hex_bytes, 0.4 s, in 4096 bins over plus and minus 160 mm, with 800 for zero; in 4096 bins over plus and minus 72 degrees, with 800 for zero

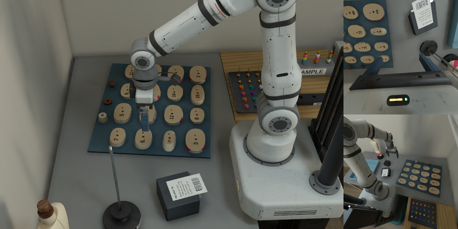R -79 873 898, -1 100 0, -2 0 -100, 103. Base. Camera 1153, 0 70 72, 100 0 0

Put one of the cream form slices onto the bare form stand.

7A32E59B68207929F7438800800800
